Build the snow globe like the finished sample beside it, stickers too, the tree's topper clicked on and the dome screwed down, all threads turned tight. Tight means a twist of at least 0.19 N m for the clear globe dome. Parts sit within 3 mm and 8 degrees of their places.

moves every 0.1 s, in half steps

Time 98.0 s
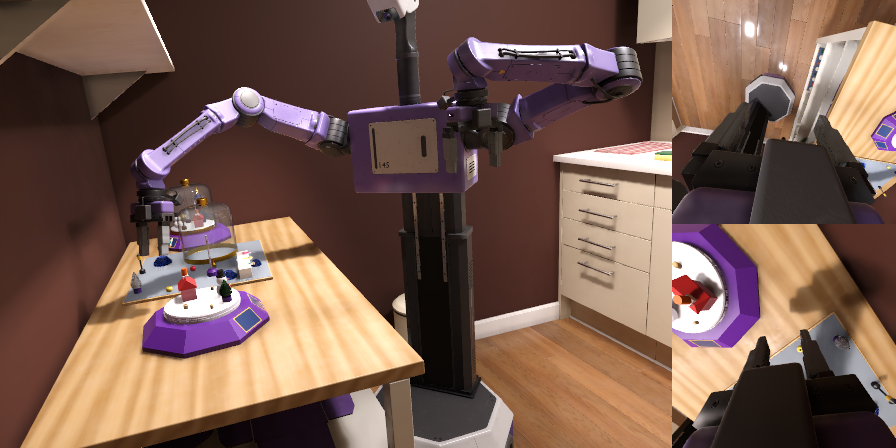C514 R371585539493596474404501527046e431501608 L567545506500600500404500472094e649504521

R383522594485534507500
R392524585487532507500
R407526572487526507500
R431526554491520505500
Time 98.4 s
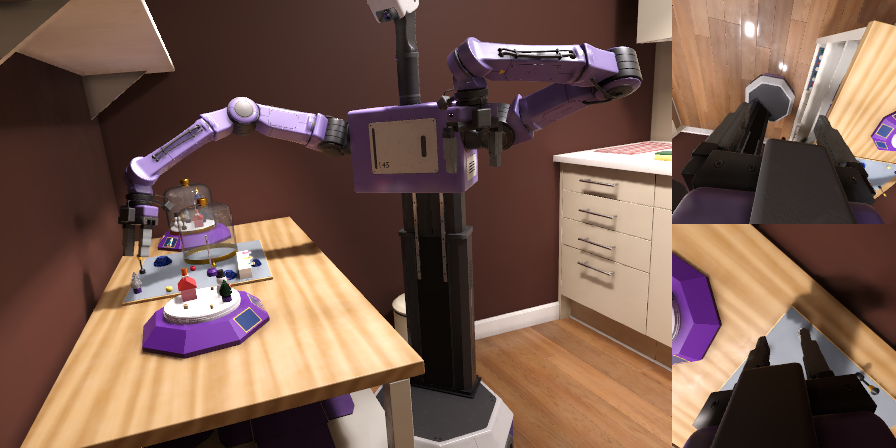C514 R355588552486594469409500542046e426507615 L567545506500600500404500472094e649504521

R455526536
R476520520498508502500
hold
R496506502
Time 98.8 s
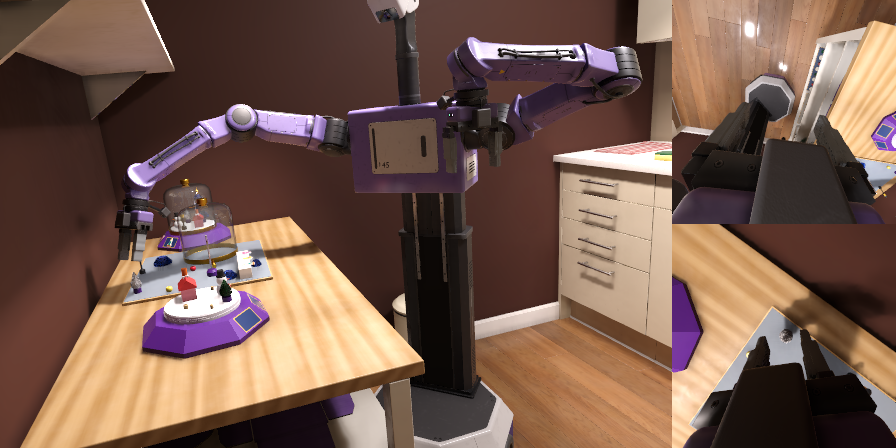C514 R347592558482593468413500549046e425511616 L567545506500600500404500472094e649504521

hold
hold
hold
hold
R502506500
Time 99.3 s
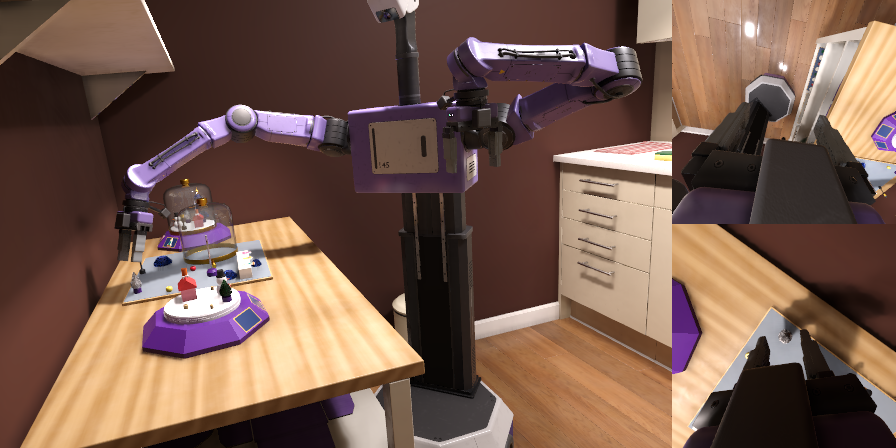C514 R347593558482593468413500549046e425512616 L567545506500600500404500472094e649504521

R502516500
R502530500
R500548500
R500564500
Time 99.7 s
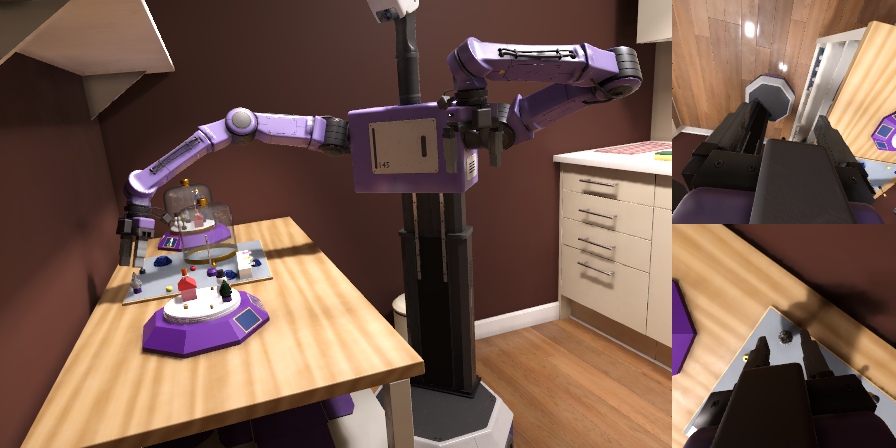C514 R347598558482593468413500549046e424514615 L567545506500600500404500472094e649504521

R500574500
R500574500
R500564500
R500548500
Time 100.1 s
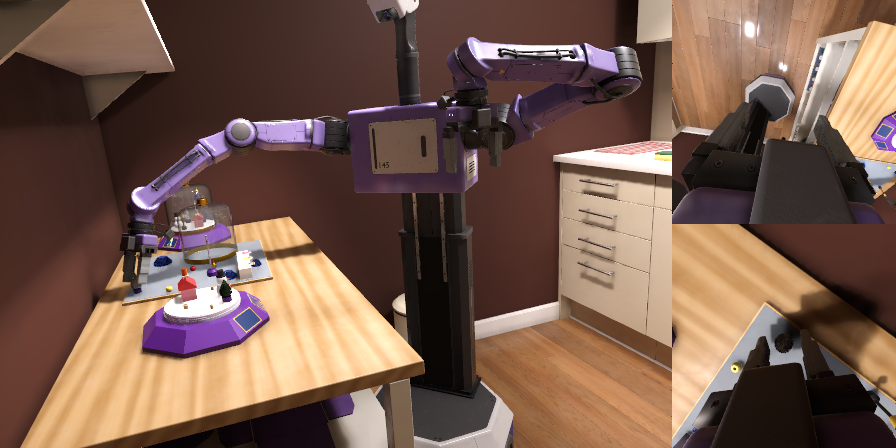C514 R347610558482593468413500549046e423521613 L567545506500600500404500472094e649504521

R500530500
R500516500
hold
hold
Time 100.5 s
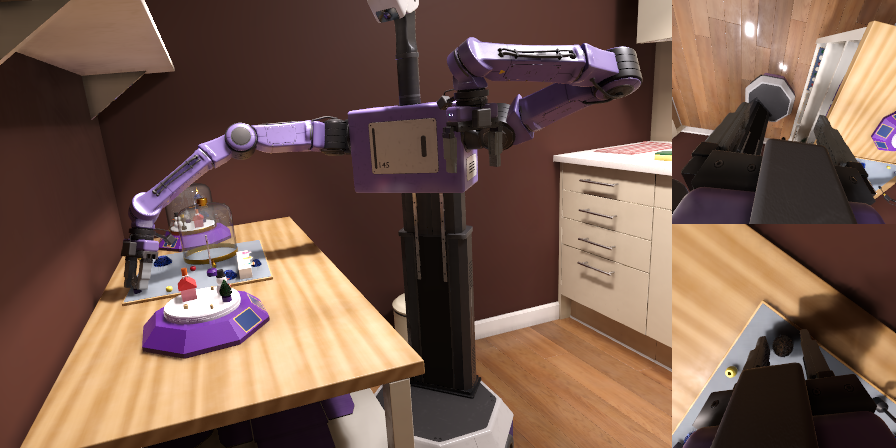C514 R347613558482593468413500549046e423524612 L567545506500600500404500472094e649504521

hold
R500500500500500500460
R502500500500500500460
R502500500500500500469
hold
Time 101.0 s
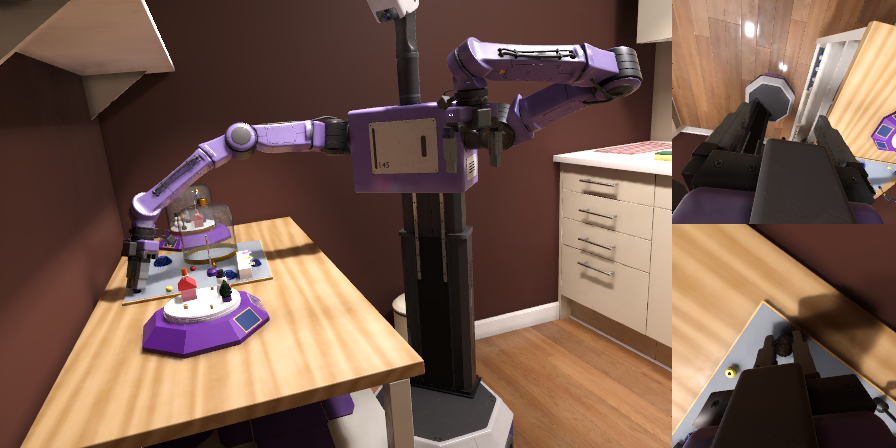C514 R348613558482593468413500549026e423524612 L567545506500600500404500472094e649504521

R500500500
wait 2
R500498500
R500494498
R503482494
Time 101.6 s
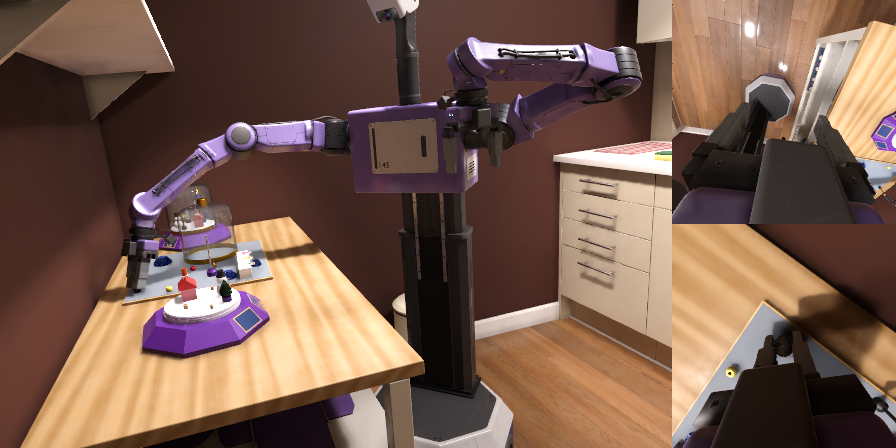C514 R348612558482593468413500549026e423524612 L567545506500600500404500472094e649504521

R507470487
R519454470
R531444451
R545438426
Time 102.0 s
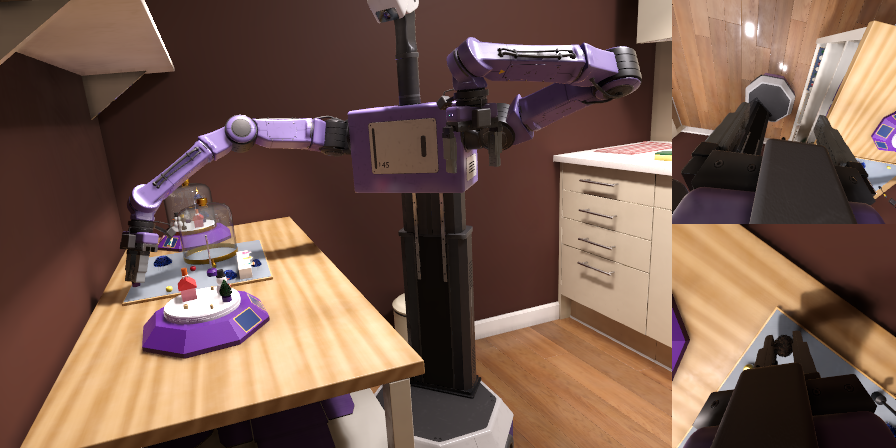C514 R351605553482593467413500549026e424519611 L567545506500600500404500472094e649504521

R558438409
R570440396e528448458
R576442390
R582442389
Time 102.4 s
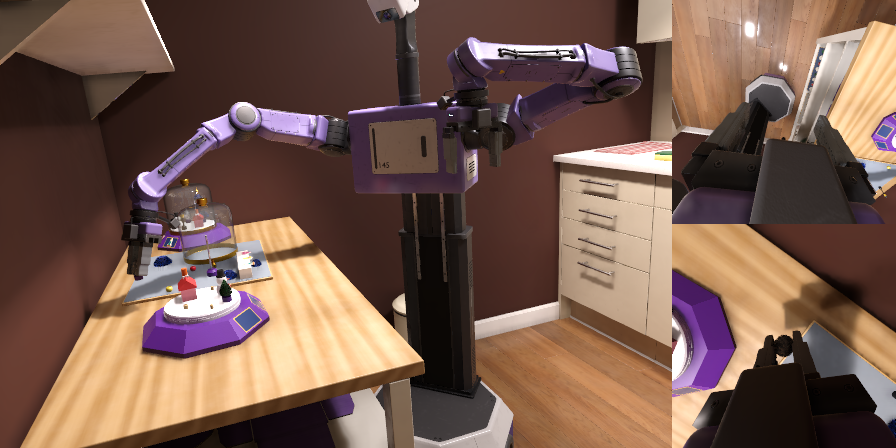C514 R362596536482593468413500549026e428510605 L567545506500600500404500472094e649504521

R586444391500498500500
R592444394
R596446398
R599446401
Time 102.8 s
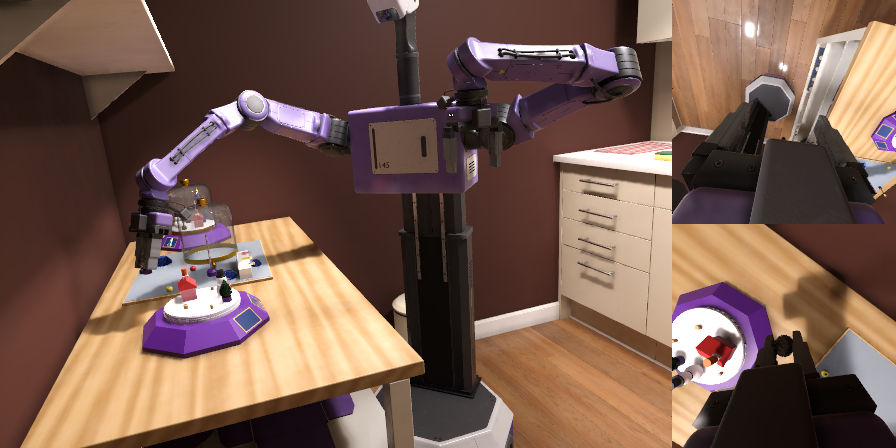C514 R376587519482593468413500549026e435502596 L567545506500600500404500472094e649504521

R603450403
R607460407
R611474410
R614496414
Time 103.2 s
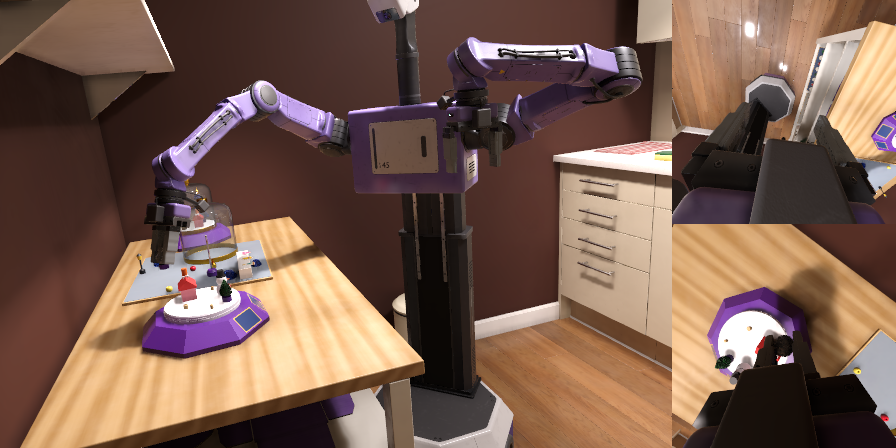C514 R394580503482593468413500549026e445497587 L567545506500600500404500472094e649504521

R616516418
R613538426
R606554433
R591562446
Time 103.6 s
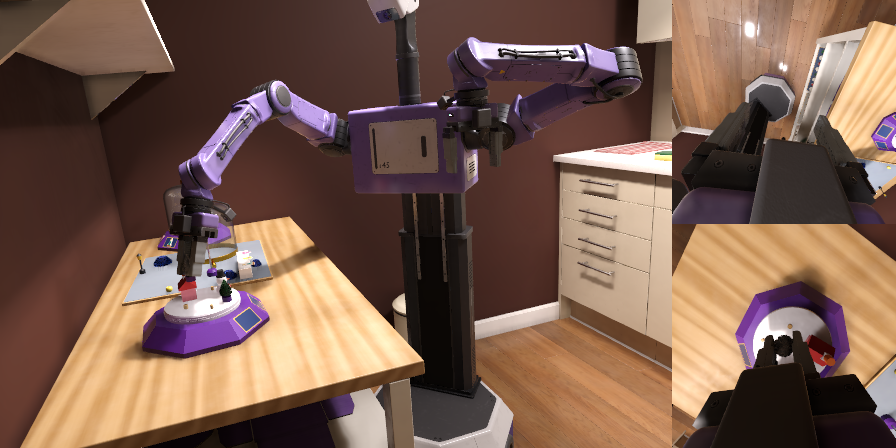C514 R409585492482593468413500549026e454498578 L567545506500600500404500472094e649504521

R574562459
R551552474
R530542485
R515528493
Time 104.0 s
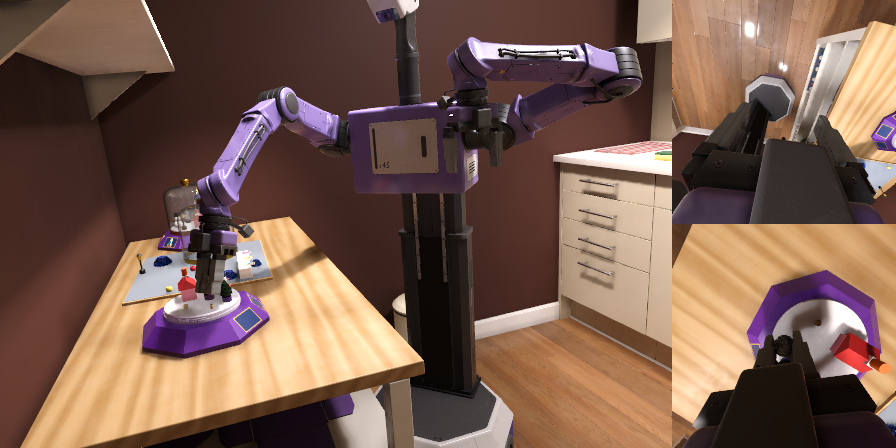C514 R420595487482593468413500549026e459502572 L567545506500600500404500472094e649504521

R504516496
hold
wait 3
R500500502
R502504502
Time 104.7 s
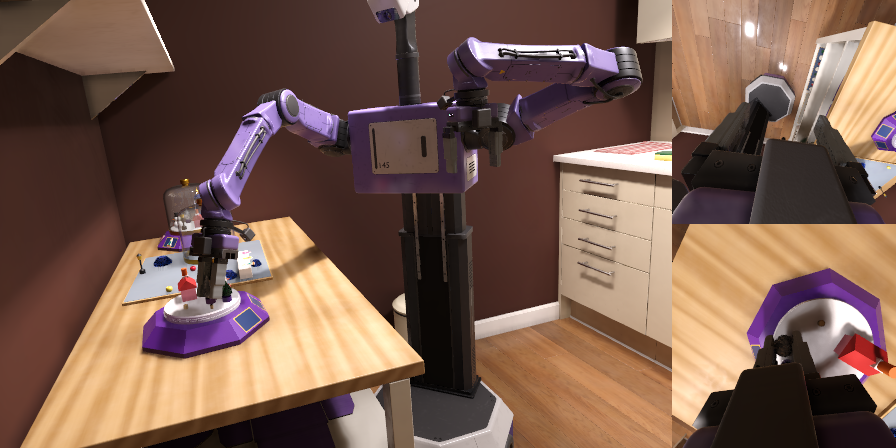C514 R420596486482593467413500549026e459504571 L567545506500600500404500472094e649504521

R502506502
R502510500
R500512500
R500512500
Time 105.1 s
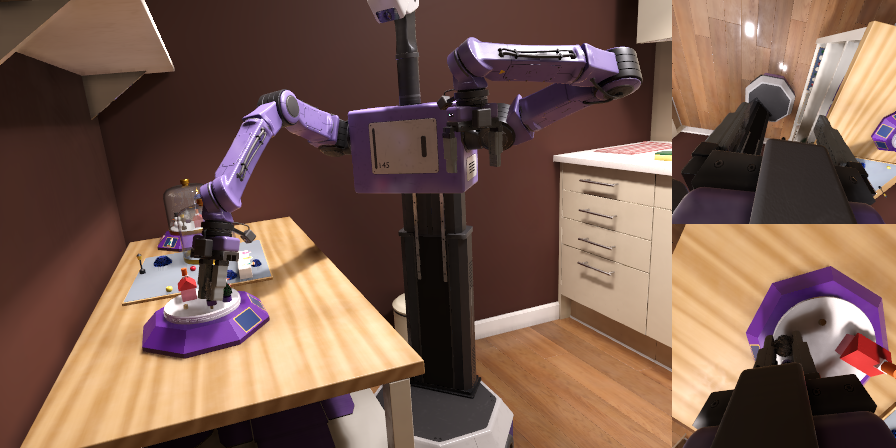C514 R420598487482593468413500549026e459504571 L567545506500600500404500472094e649504521

R500512500
R502514502
R502514502
hold
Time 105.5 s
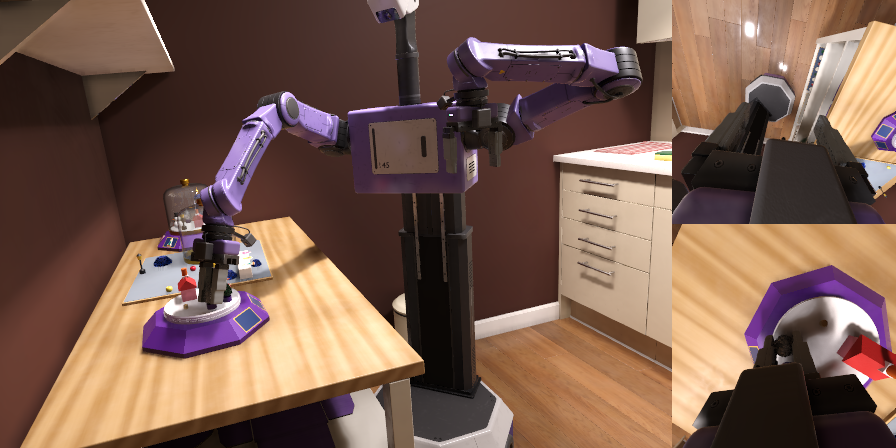C514 R420600487482593467413500549026e459505571 L567545506500600500404500472094e649504521

hold
hold
R502502502500500500510
hold
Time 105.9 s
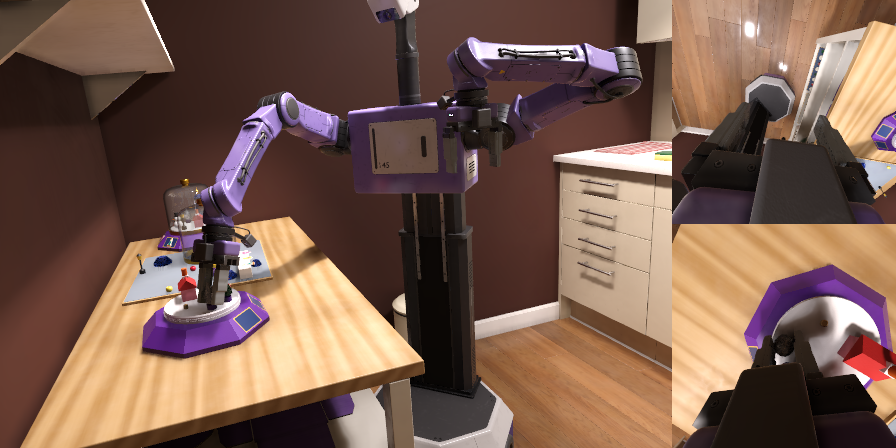C514 R420600487482593467413500549036e459505570 L567545506500600500404500472094e649504521

hold
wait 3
R500496500
R500494500
R500484500
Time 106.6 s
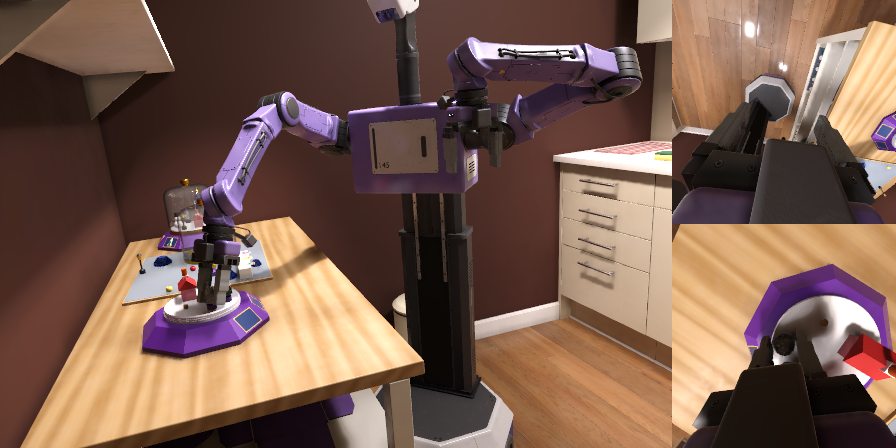C514 R420600487482593467413500549036e459505571 L567545506500600500404500472094e649504521

R500472500
R500454500
R498440502500500500503
R493430509500502500500
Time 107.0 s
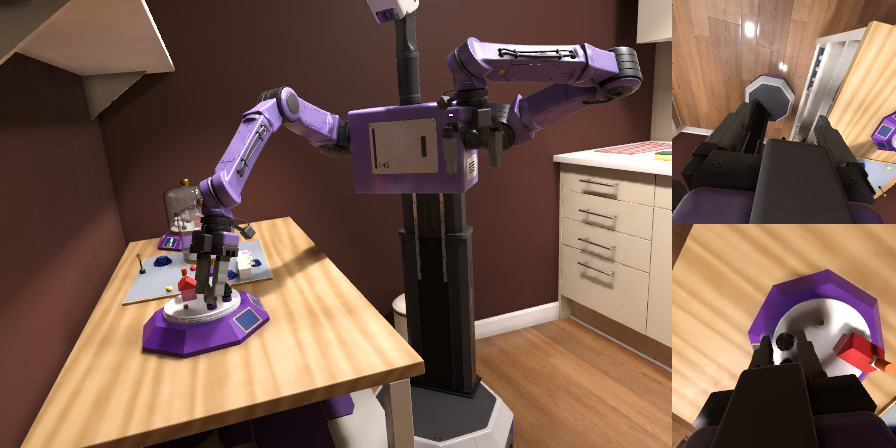C514 R420594487482593467413500549039e460501572 L567545506500600500404500472094e649504521

R486426519500506498500
R470428537502512498500
R452434560502516498500
R434448582504522498500
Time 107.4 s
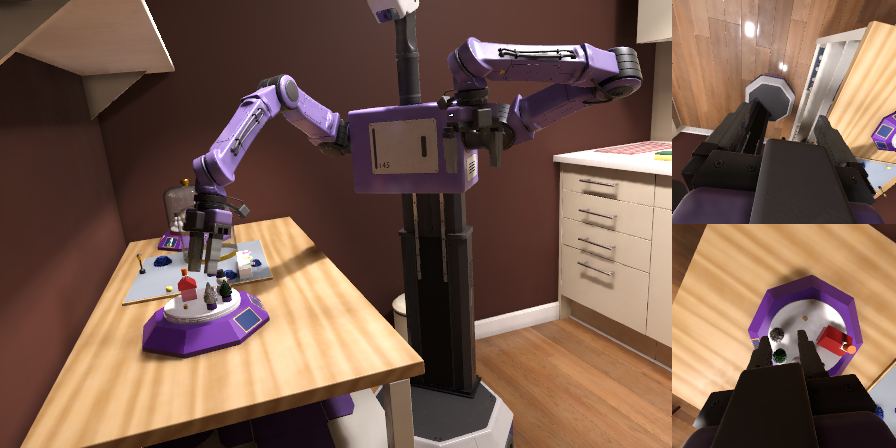C514 R416582492480593468415500553039e460493577 L567545506500600500404500472094e649504521

R421464601504526498500
R413480613504530496500
R409494618504530496500
R407502620504532496500
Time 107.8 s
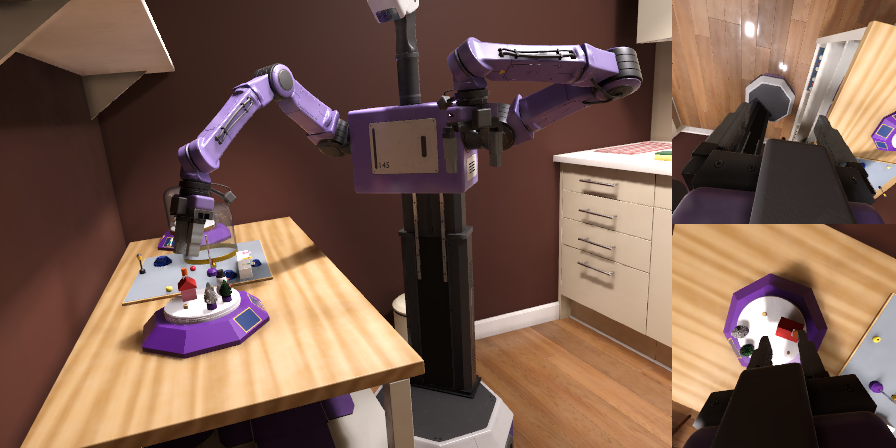C514 R405577506478594473423500564039e456486585 L567545506500600500404500472094e649504521

R405508622504532496500
R405510622504532496500
R407512622504532496500
R407512622504532496500e459500549
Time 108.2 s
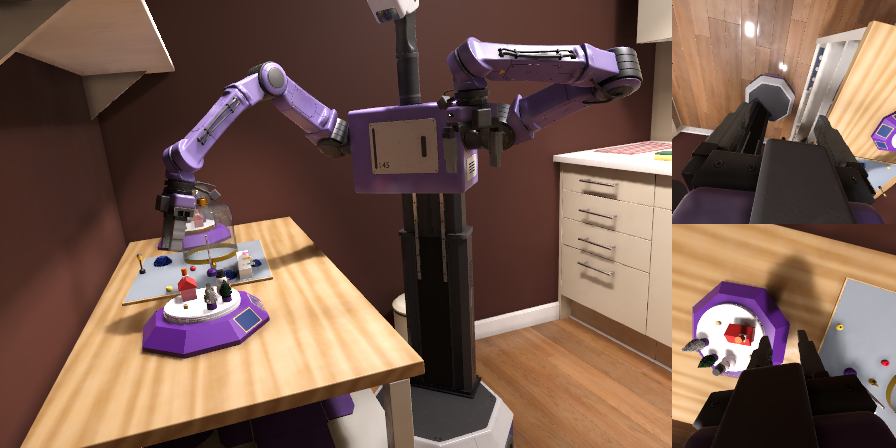C514 R388579528475595480437500578039e450484593 L567545506500600500404500472094e649504521

R407512622502532496500
R407512622502532496500
R407512622502532496500
R407512622504534496500
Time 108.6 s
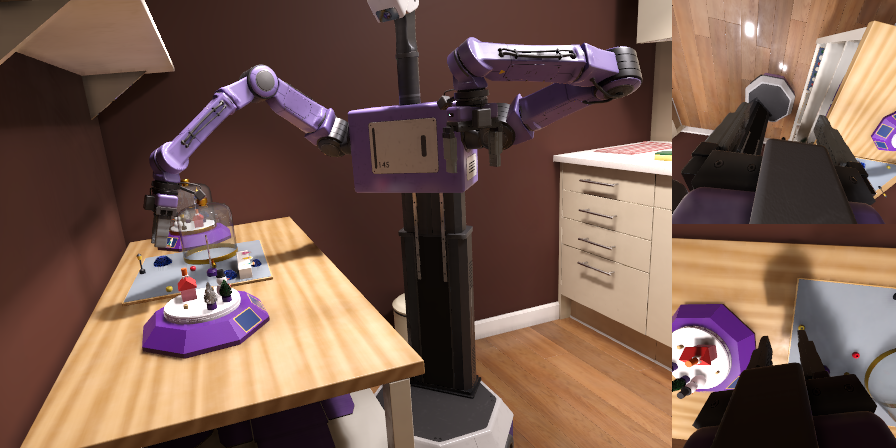C514 R372581548475596485452501588039e443486601 L567545506500600500404500472094e649504521

R407512620504532496500
R409514620502532496500
R409514620502532496500
R409516622502532496500
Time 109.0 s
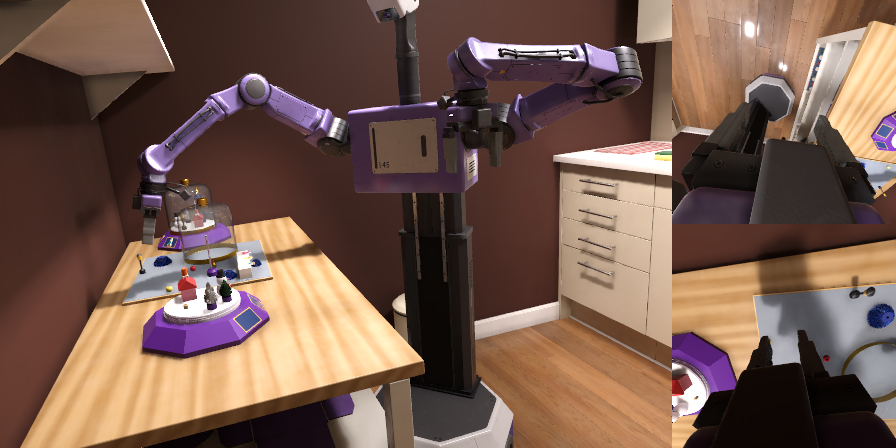C514 R357583567475596491469501595039e436490608 L567545506500600500404500472094e649504521

R409516622502532496500
R409520620502532496500
R411522616500532496500
R420526603500528498500
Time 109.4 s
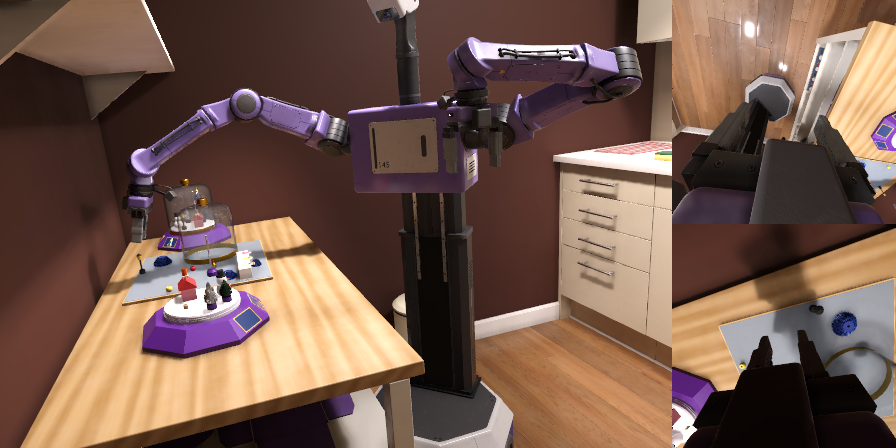C514 R343586587477597497486500599039e429500614 L567545506500600500404500472094e649504521

R434528588500524498500
R452528566500516500500
R468524543500512500500
R482518522
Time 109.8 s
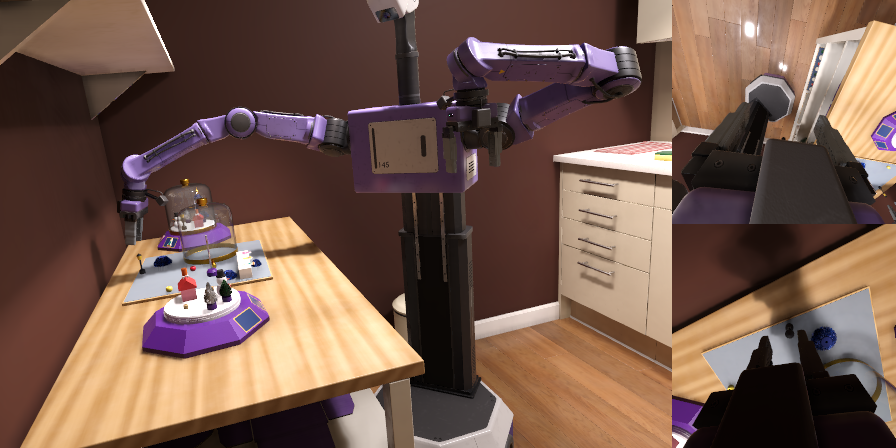C514 R333590599478597499497501600039e424512617 L567545506500600500404500472094e649504521

R491512509
hold
hold
hold
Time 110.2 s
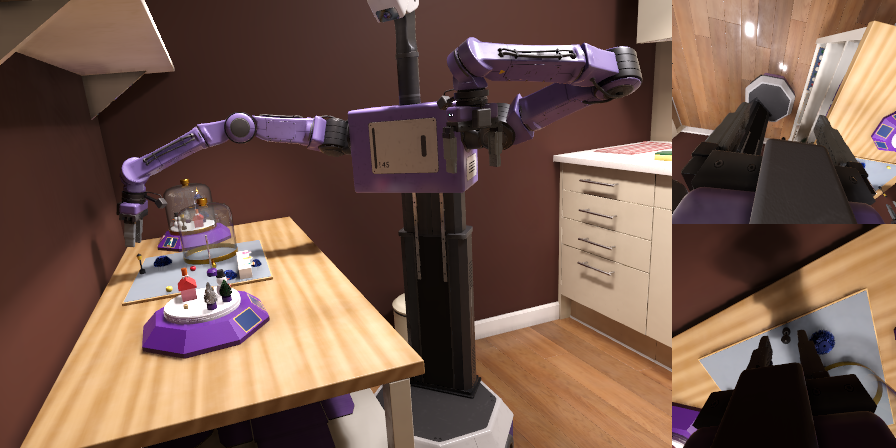C514 R332592600477597499499500600039e424514617 L567545506500600500404500472094e649504521

hold
R502502500
R502506500
R504518500
R504534500
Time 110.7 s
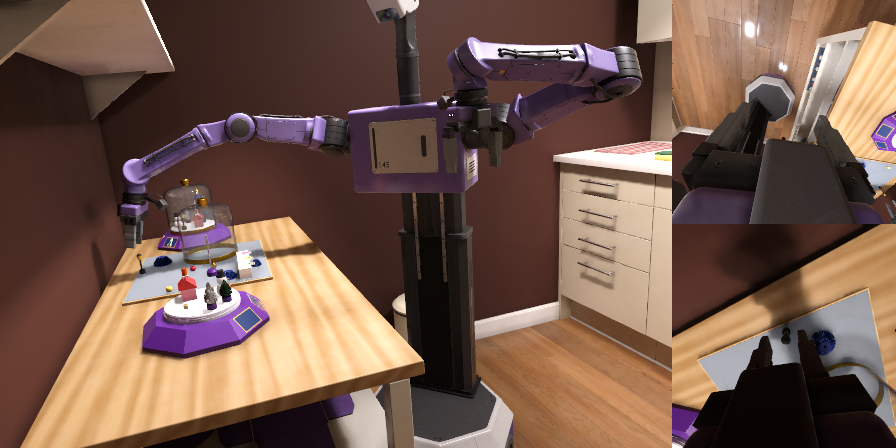C514 R333593600477597499499500600039e424515617 L567545506500600500404500472094e649504521

R504554500
R502570500
R502580500
R502582500
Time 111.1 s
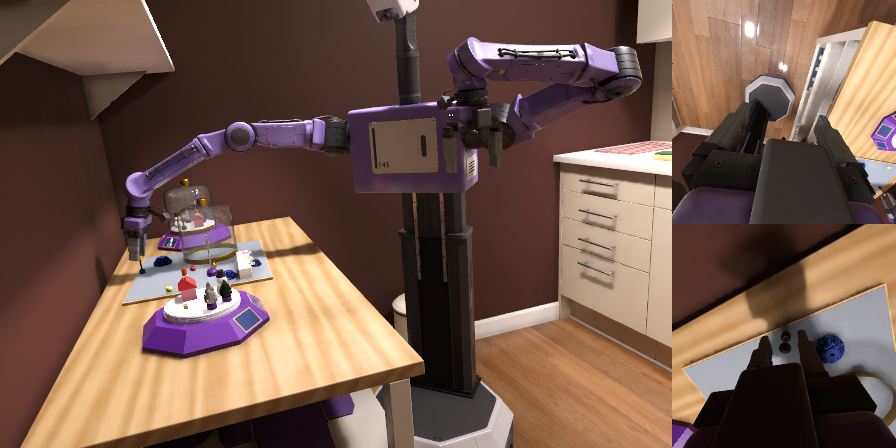C514 R333605600477597499499500600039e423520616 L567545506500600500404500472094e649504521

R500570500
R500556500500500500500
R500536500
hold
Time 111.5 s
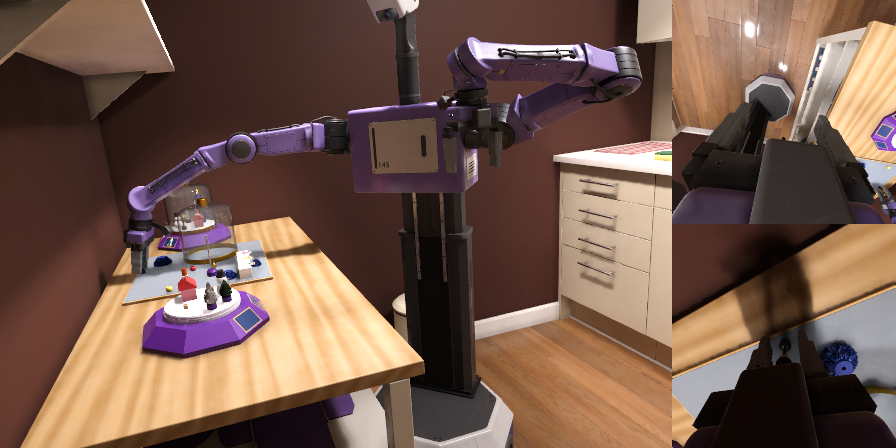C514 R333613600478597500499500600039e422529615 L567545506500600500404500472094e649504521

R500508500
hold
hold
R500498500500500500462
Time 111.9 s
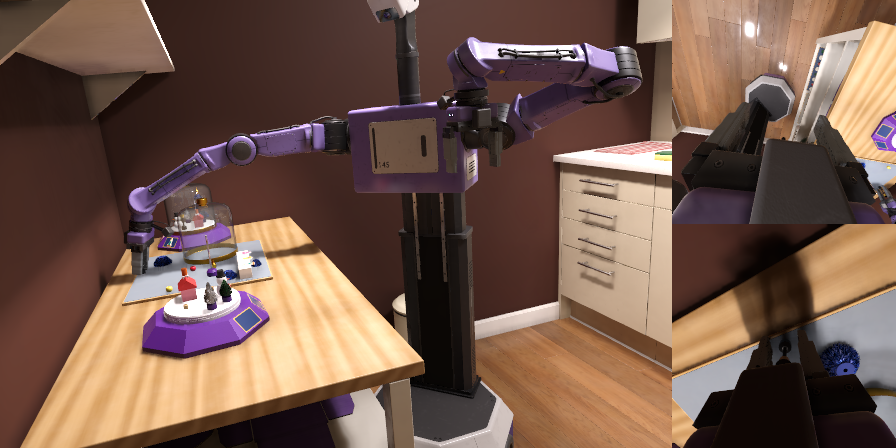C514 R333614600478597499499500600039e422530615 L567545506500600500404500472094e649504521

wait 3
R500500500
hold
hold
R500498500
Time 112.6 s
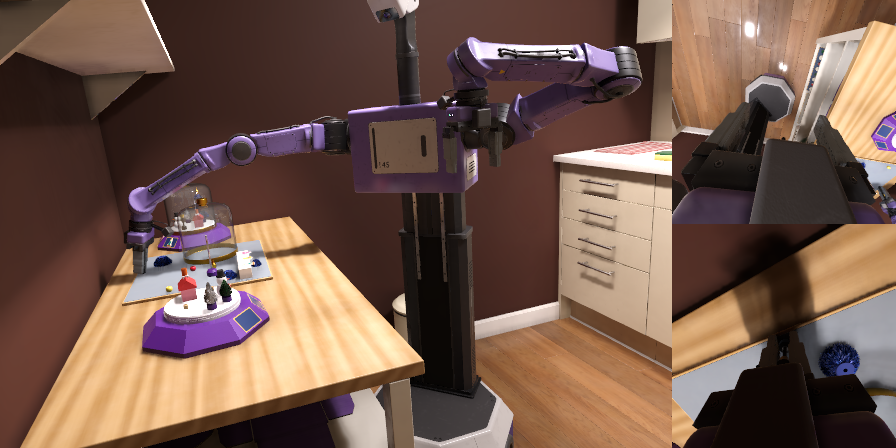C514 R333614600478597500499500600017e422530615 L567545506500600500404500472094e649504521

R502494500
R504484496
R511472489
R524462474
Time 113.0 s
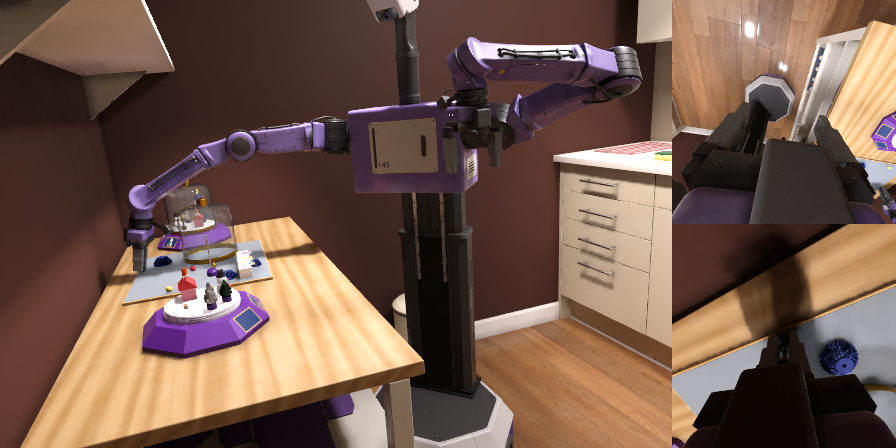C514 R334612600477597499499500600017e422527615 L567545506500600500404500472094e649504521

R540454457
R560454435
R578458419
R589464408
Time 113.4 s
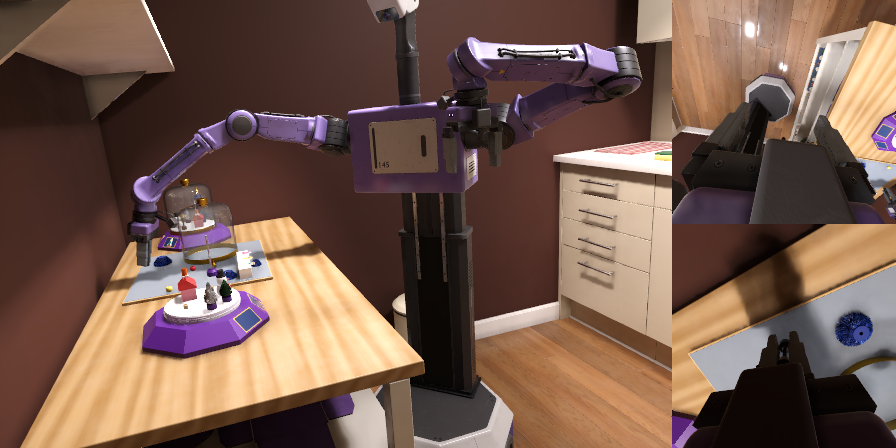C514 R344605588477597499499500600017e426512611 L567545506500600500404500472094e649504521

R595468402
R598472398
R598474396
R598476396
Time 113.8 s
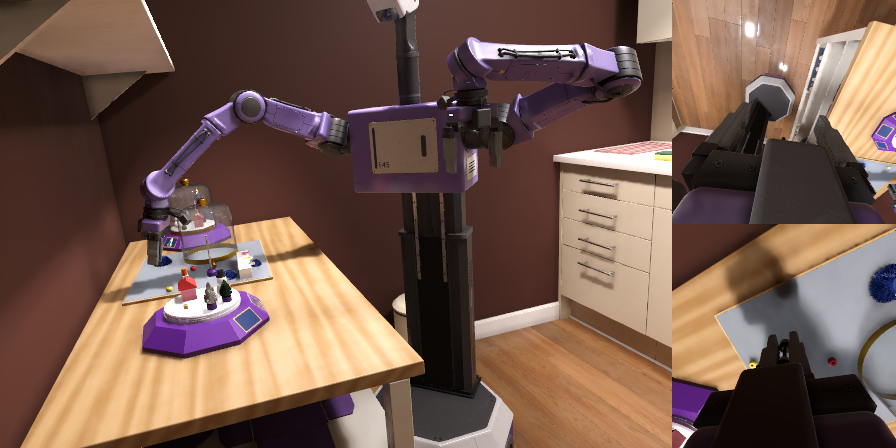C514 R359600572477597500499500600017e434500601 L567545506500600500404500472094e649504521

R598476394
R600476395
R598476394
R598476394
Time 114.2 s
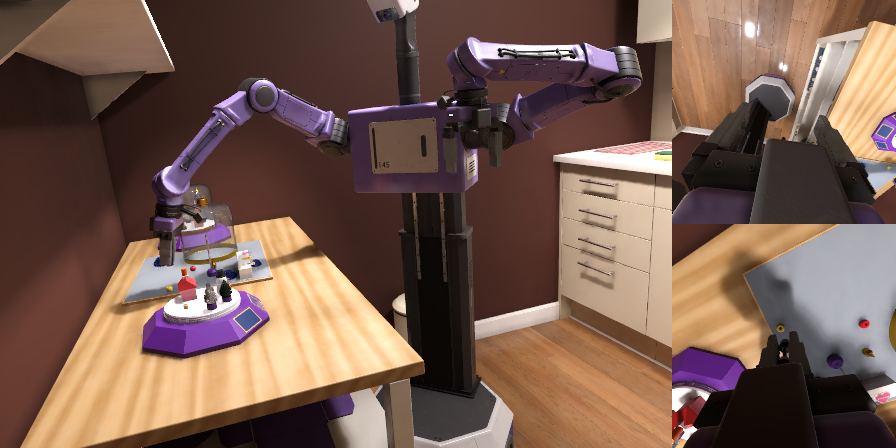C514 R375596555477597500499500600017e444493591 L567545506500600500404500472094e649504521

R600476395
R598476394
R600478395
R598478394e562496457
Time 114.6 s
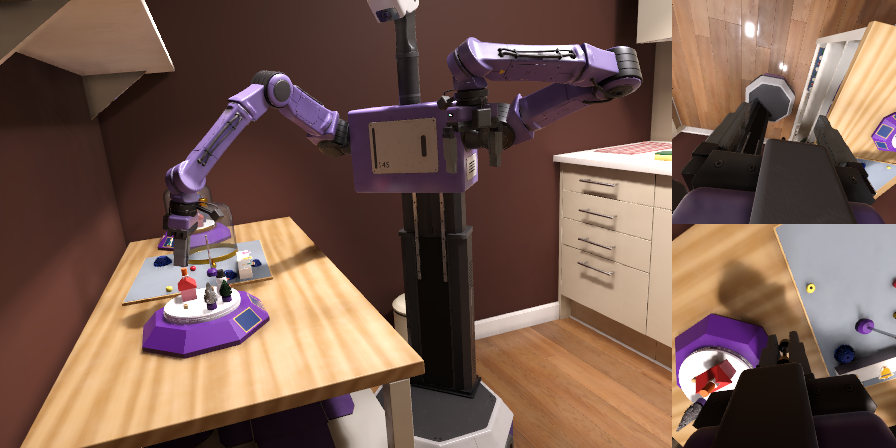C514 R391592538477597500499500600017e455490582 L567545506500600500404500472094e649504521

R598480396e558502459
R593488400
R587500407
R571518424
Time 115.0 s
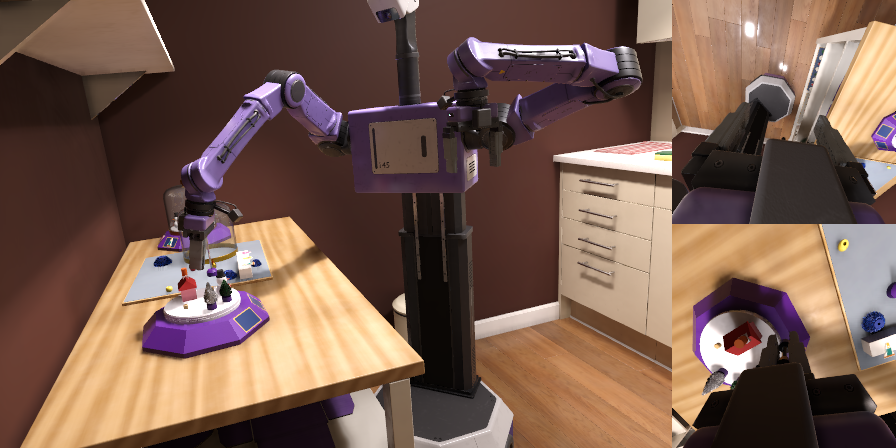C514 R406591521477597500499500600017e464492575 L567545506500600500404500472094e649504521

R553532443
R533538465
R518534480
R509524491
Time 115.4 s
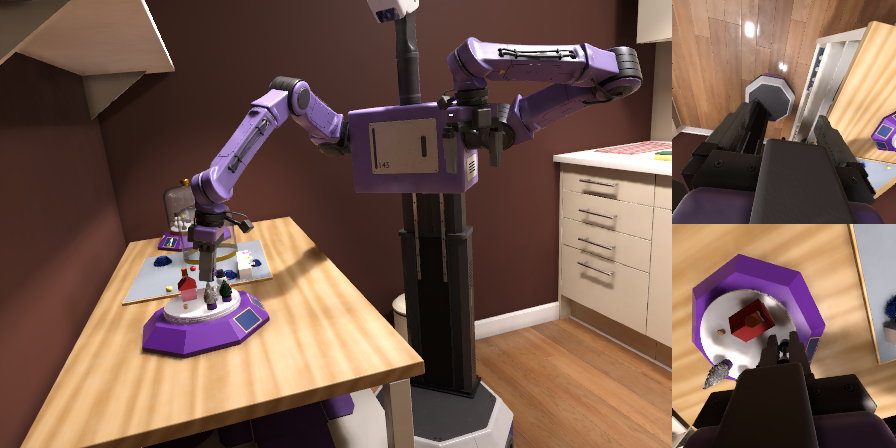C514 R411596515478597500499500600017e468496571 L567545506500600500404500472094e649504521

R504514496
hold
hold
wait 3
R498504502
